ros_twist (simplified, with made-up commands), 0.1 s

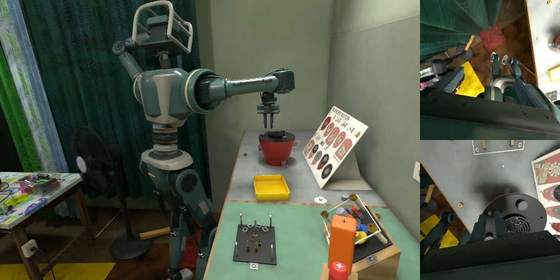R 473 -243 181, 0 0 -100, 42 -91 0, 20. L 247 252 523, 0 0 -100, 0 -100 0, 110. Base. Camera -626 -987 541, 63 71 -30, 73 -68 -8

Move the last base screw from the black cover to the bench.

right_twist: {linear: {x: -0.010, y: -0.002, z: -0.099}, angular: {x: 0.00, y: 0.00, z: 0.00}}
right_gripper: {position: 0.020}
left_twist: {linear: {x: 0.000, y: 0.000, z: 0.000}, angular: {x: 0.00, y: 0.00, z: 0.00}}
left_gripper: {position: 0.110}
cmd_vel: {linear: {x: 0.000, y: 0.000}, angular: {z: 0.00}}
